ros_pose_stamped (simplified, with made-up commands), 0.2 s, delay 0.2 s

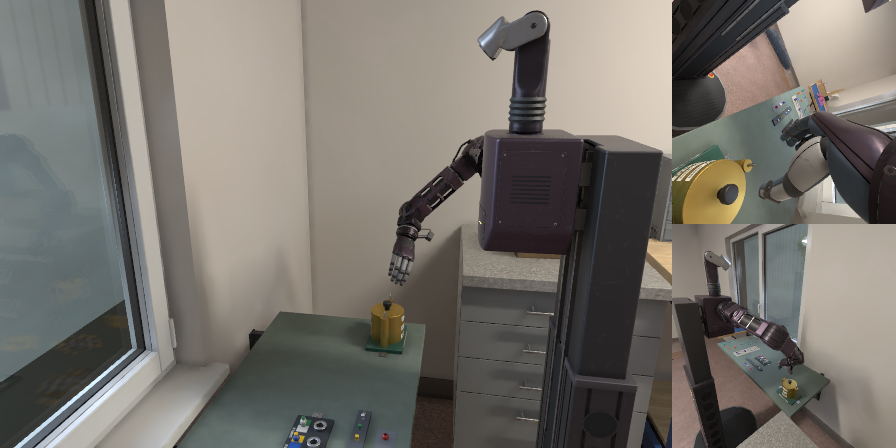R 317 -328 220, 34 15 -93, -23 97 7, 61, tips 13 2 104, 18 75 106, 3 76 105, -11 76 103, -23 76 91. Base. Camera 192 1006 776, 22 -93 -28, -98 -22 -2
pose: {position: {x: 0.3172, y: -0.3283, z: 0.2204}, orientation: {x: -0.109, y: 0.976, z: 0.058, w: 0.182}}
gripper: {position: 0.0605}
thumb: {thumb_x: 0.0129, thumb_y: 0.0023, thumb_z: 0.1044}
index: {index_x: 0.0181, index_y: 0.0751, index_z: 0.1056}
middle: {middle_x: 0.0031, middle_y: 0.0757, middle_z: 0.1054}
ring: {ring_x: -0.0107, ring_y: 0.0759, ring_z: 0.1026}
little: {little_x: -0.0233, little_y: 0.0760, little_z: 0.0914}
base: {forward: 0.0000, left: 0.0000, turn_left: 0.000}

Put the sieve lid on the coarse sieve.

pose: {position: {x: 0.2954, y: -0.3142, z: 0.2247}, orientation: {x: -0.109, y: 0.975, z: 0.062, w: 0.181}}
gripper: {position: 0.0602}
thumb: {thumb_x: 0.0127, thumb_y: 0.0022, thumb_z: 0.1044}
index: {index_x: 0.0181, index_y: 0.0753, index_z: 0.1056}
middle: {middle_x: 0.0035, middle_y: 0.0756, middle_z: 0.1054}
ring: {ring_x: -0.0106, ring_y: 0.0761, ring_z: 0.1025}
little: {little_x: -0.0233, little_y: 0.0770, little_z: 0.0913}
